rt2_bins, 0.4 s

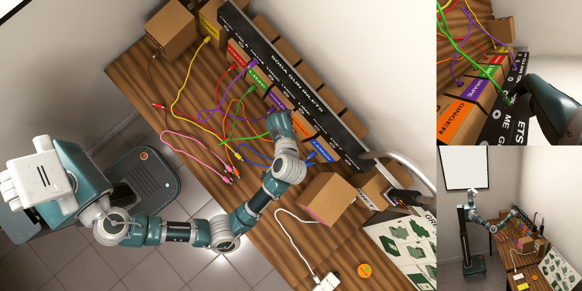R 676 -245 316, 72 3 -69, -4 100 0, 3, tips 14 34 124, 16 60 126, 7 45 63, -10 42 56, -22 42 51. Base. Camera 390 -239 1338, 6 6 -100, 77 -63 1

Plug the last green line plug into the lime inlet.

0 134 125 120 128 132 128 255 128 128 128 128 128 128 128 128 128 128 128 128 128 128 128 128 128 128
